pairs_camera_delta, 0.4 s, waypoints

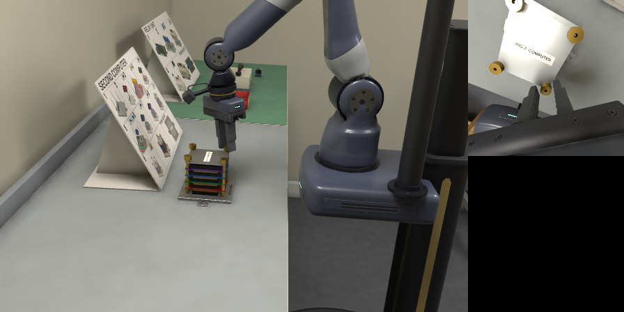R -17 -28 1363, 8 93 36, -61 -24 76, 26. Base. Camera 605, 4 -92 -38

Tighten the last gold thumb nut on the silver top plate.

position x=+2 y=-23 z=-10 rotation rx=-0.3 ry=+0.1 rz=+0.1 grip=+40 | base forward=+0 left=-1 turn_left=+0.0
